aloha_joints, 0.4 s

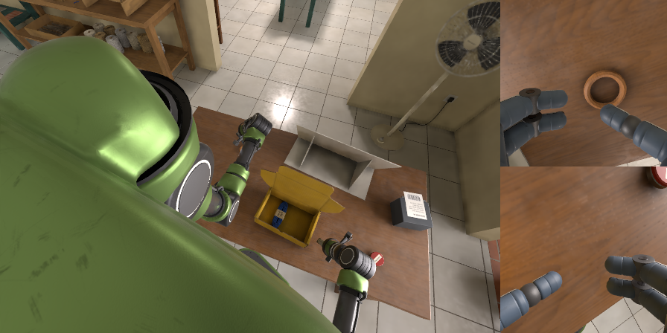R joints -17 -18 104 23 -70 97, 382 -129 825, 22 -25 -94, -1 -97 25, 40, tips 0 -29 129, 12 27 130, -12 28 130. L joints 22 7 87 -36 -78 -113, 482 455 878, 0 0 -100, 6 100 0, 30, tips 0 24 130, 12 -23 130, -12 -23 130. Torso joints 738. Base. Camera 80 47 1725, 35 34 -88, 70 -72 0
[0.390, 0.127, 1.524, -0.634, -1.356, -1.974, 0.24, 0.000, 0.024, 0.130, 0.012, -0.023, 0.130, -0.012, -0.023, 0.130, -0.303, -0.308, 1.823, 0.394, -1.215, 1.696, 0.31, 0.000, -0.029, 0.129, 0.012, 0.027, 0.130, -0.012, 0.028, 0.130, 0.738, 0.000, 0.000, 0.000]

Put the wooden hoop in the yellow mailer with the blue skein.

[0.411, 0.137, 1.502, -0.604, -1.267, -2.069, 0.23, 0.000, 0.024, 0.130, 0.012, -0.023, 0.130, -0.012, -0.023, 0.130, -0.303, -0.308, 1.823, 0.394, -1.215, 1.696, 0.32, 0.000, -0.029, 0.129, 0.012, 0.028, 0.130, -0.012, 0.029, 0.130, 0.738, 0.000, 0.000, 0.000]
